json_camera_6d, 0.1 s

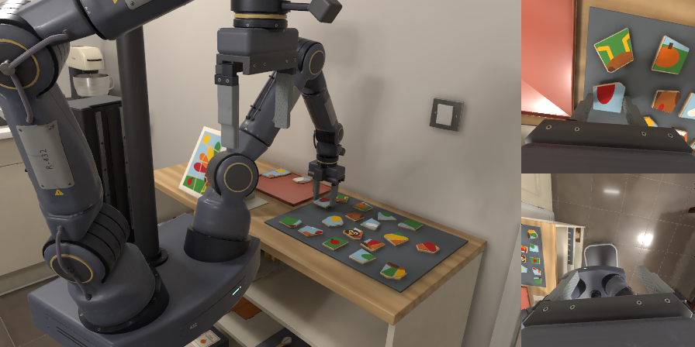R -3 -59 542, -2 94 35, -55 28 -79, 110. L 207 84 1375, -2 94 35, 72 25 -65, 55. Base. Camera 587, 2 -94 -35
{"right": {"position": [-0.003, -0.059, 0.542], "rotation": [0.836, 0.206, -0.508, -0.548, 0.281, -0.788], "gripper": 0.110}, "left": {"position": [0.207, 0.084, 1.375], "rotation": [0.692, -0.239, 0.681, 0.721, 0.250, -0.646], "gripper": 0.055}, "base": [0.000, 0.000, 0.000]}

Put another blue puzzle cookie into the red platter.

{"right": {"position": [-0.003, -0.059, 0.542], "rotation": [0.836, 0.205, -0.509, -0.548, 0.283, -0.787], "gripper": 0.110}, "left": {"position": [0.198, 0.069, 1.380], "rotation": [0.741, -0.219, 0.635, 0.671, 0.267, -0.691], "gripper": 0.050}, "base": [0.000, 0.000, 0.000]}
